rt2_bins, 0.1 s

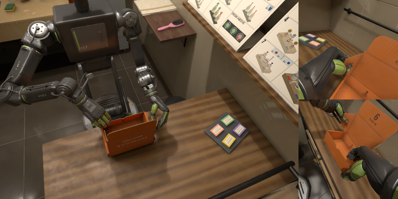R 459 -54 957, -9 12 -99, 82 57 0, 56, tips 15 11 124, 21 82 125, 4 82 125, -13 83 122, -27 85 110. L 598 170 974, 68 -49 -54, -62 -78 -6, 0, tips 16 -40 124, 21 -54 126, 4 -51 126, -12 -49 121, -28 -49 110. Base. Camera 963 -26 1734, -55 23 -81, 35 93 3

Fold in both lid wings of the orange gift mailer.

0 128 128 128 128 128 128 105 128 128 128 128 128 128 128 128 128 128 128 128 128 128 128 131 125 128 129 128 135 255 128 128 128 128 128 128 128 128 128 128 128 128 128 128 128 128 128 128
